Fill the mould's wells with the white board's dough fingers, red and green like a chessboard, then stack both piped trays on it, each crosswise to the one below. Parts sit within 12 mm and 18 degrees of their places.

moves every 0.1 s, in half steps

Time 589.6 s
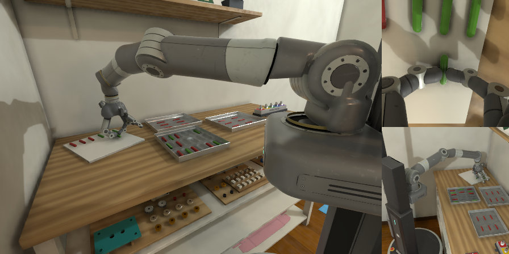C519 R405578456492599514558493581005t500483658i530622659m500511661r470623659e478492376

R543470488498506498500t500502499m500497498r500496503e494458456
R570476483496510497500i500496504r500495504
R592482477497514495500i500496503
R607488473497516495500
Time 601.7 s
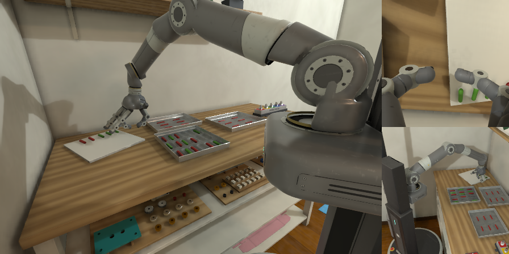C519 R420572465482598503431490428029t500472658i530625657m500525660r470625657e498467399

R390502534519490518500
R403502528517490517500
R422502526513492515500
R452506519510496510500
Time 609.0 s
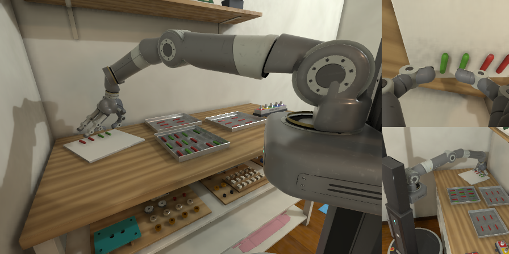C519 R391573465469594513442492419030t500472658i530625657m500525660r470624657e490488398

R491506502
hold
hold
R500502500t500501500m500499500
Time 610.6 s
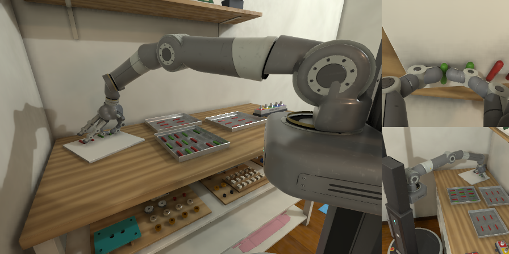C519 R390580465468594516436491423004t500483659i530624657m500511662r470624657e488491397

R505476497i500495504r500495504
R515468495500502500500i500494505r500494505
R535470488500504500500t500502499m500497499r500494505
R553478479498504500500t500503499i500495504m500498499r500495504e520406479
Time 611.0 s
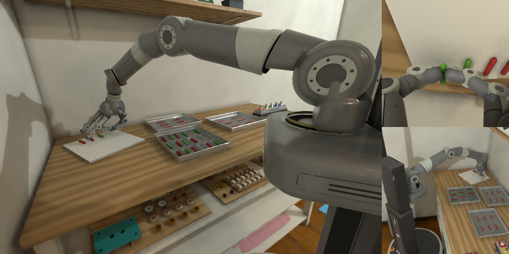C519 R395574463468594516435491425005t500482658i530618662m500510660r470618662e490480396

R568482472496506499500e527402477
R581486469496508499500e535404478
R590488466496508499500
R603492460494508497500
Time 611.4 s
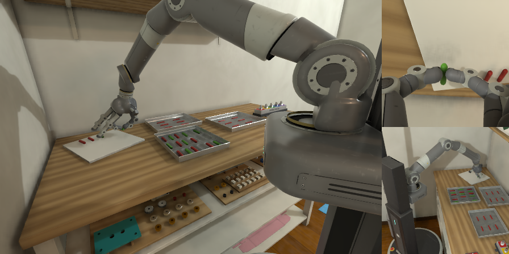C519 R413571456469594516431489428004t500483658i530616664m500511660r470616664e498458391

R614498456494508497500
R619502453494510497500i500499501r500498501
R621502454493510497500
R621502454493510497500
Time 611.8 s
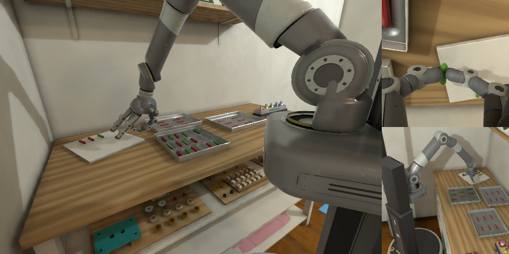C519 R439571446471594514426487434004t500483658i530615665m500511660r470614665e512441387

R621502454493510497500
R621502454494508497500e563450481
R619502453494508499500e565454482
R621502454492510499500e568458486
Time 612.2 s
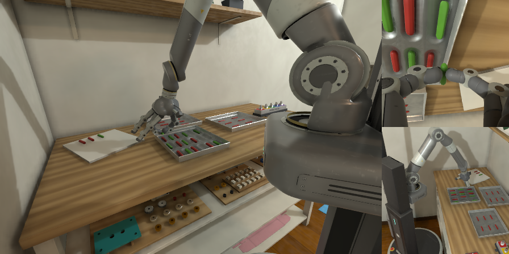C519 R466571436472595513421485440004t500483658i530615665m500511660r470614665e527429384

R620500456492510499500
R620500456494510499500
R618502455494510497500
R608508457494508497500
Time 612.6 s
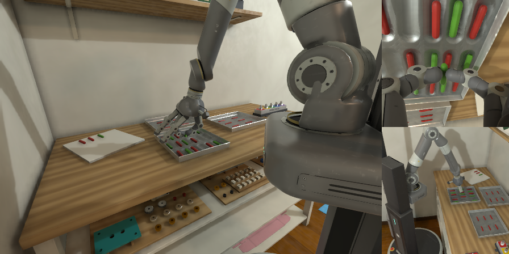C519 R492571426473596512417483447004t500483658i530615665m500511660r470614665e543421381

R595512463494508499500
R583518469494506499500
R568524474496504499500
R548528481496504499500
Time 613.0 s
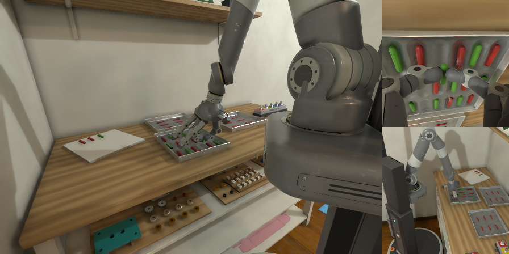C519 R509575420474596510415482451004t500483658i530615665m500511660r470614665e555419382

R526526491
R509520498
R502516498
R500508498
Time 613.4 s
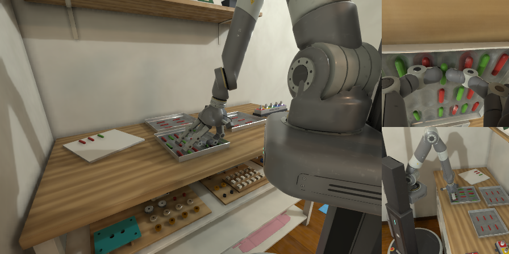C519 R511579419474596510415482451004t500483658i530615665m500511660r470614665e558421388

hold
hold
hold
R500500502t500501500
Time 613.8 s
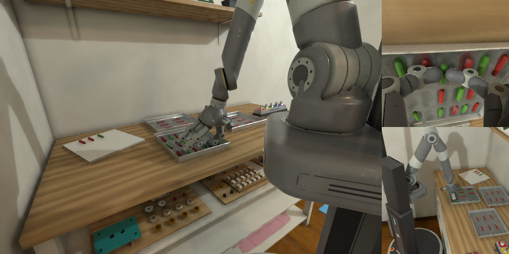C519 R511579419474596510414482451004t500483658i530615665m500511660r470614665e558421388

R500500502500502500500m500499500
R500500502t500499500m500501500
Rt500498500m500502500
R500498500t500496500m500504500
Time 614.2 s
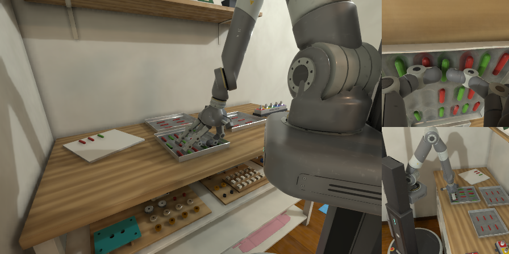C519 R511579419474596510414482452006t500482658i530615665m500512660r470614665e558421388

R500494500t500492500i500503498m500510500r500504498
R500484500t500490500i500506495m500513500r500507495
R496476499t500493500i500507494r500507494
R486474501498508500500i500506495r500505496
